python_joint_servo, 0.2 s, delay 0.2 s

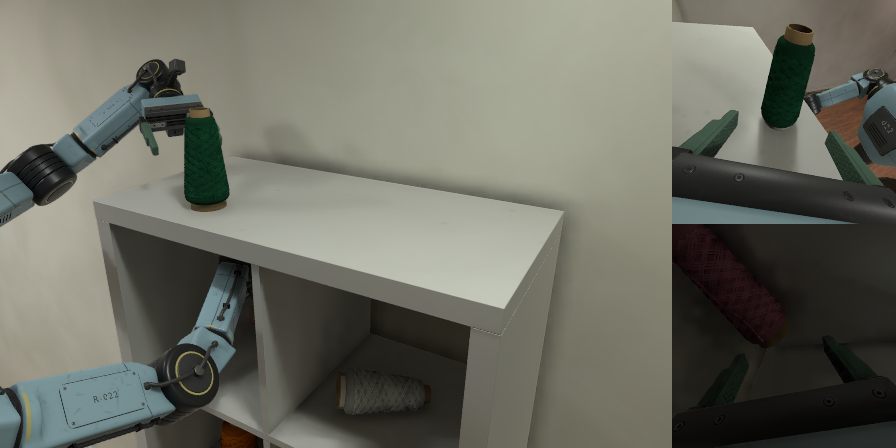R joints 64 -5 -47 54 50 -68 -52, 620 103 96, 36 51 -78, -92 5 -39, 94. L joints 102 22 -53 42 -50 104 122, 523 117 471, -19 -87 -46, -97 23 -2, 110. Torso joints 516. Camera 62 -820 701, 62 69 -37, 74 -67 0
right.servo_j([1.125, -0.094, -0.825, 0.950, 0.867, -1.185, -0.902])
right.gripper.move(0.094)
left.servo_j([1.787, 0.382, -0.917, 0.728, -0.874, 1.809, 2.132])
left.gripper.move(0.110)
torso.move(0.516)

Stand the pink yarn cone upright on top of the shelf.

right.servo_j([1.171, -0.108, -0.920, 0.858, 0.785, -1.124, -1.068])
